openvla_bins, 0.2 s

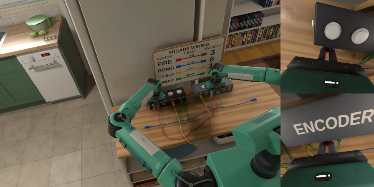R 481 10 1428, 13 70 70, 98 -22 4, 12. L 104 95 1415, 13 69 71, 98 -22 3, 12. Base. Camera 1130, -13 -69 -72

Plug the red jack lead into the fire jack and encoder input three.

127 126 131 128 128 128 0 127 125 131 128 128 128 0 128 128 128
